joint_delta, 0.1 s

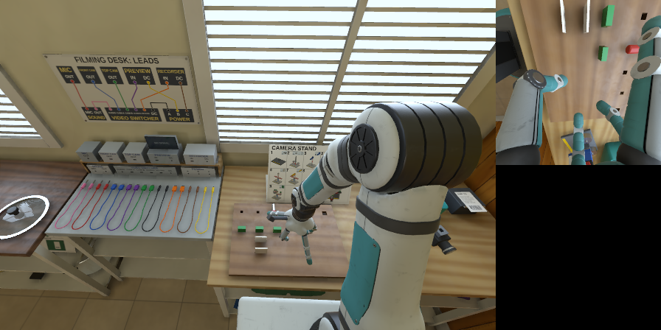R joints -5 21 137 -8 18 66, 433 24 945, 9 -3 -100, 59 -80 8, 65, tips 0 -40 147, 113 -37 129, 23 33 146, -24 33 147, -112 -36 130. Torso joints 772. Base. Camera 23 190 1720, 70 3 -71, 4 -100 0

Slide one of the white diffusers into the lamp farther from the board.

R418555456503482661501t500500500i500500500m500500500r500500500l499500499 B500500500
